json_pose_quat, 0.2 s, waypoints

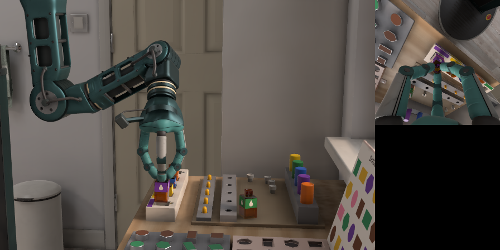R 339 -97 96, 0 0 -100, -9 100 0, 14, tips 0 -15 152, 13 7 152, -13 8 152. Base. Camera 471 -1232 422, -7 98 -19, 100 7 0
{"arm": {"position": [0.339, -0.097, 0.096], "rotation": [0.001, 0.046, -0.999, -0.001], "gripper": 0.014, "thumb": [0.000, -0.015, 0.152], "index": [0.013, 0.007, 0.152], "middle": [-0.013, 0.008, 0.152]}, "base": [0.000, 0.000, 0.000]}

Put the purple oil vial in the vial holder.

{"arm": {"position": [0.339, -0.097, 0.091], "rotation": [0.001, 0.048, -0.999, -0.001], "gripper": 0.000, "thumb": [0.000, -0.010, 0.149], "index": [0.008, 0.001, 0.149], "middle": [-0.007, 0.002, 0.148]}}
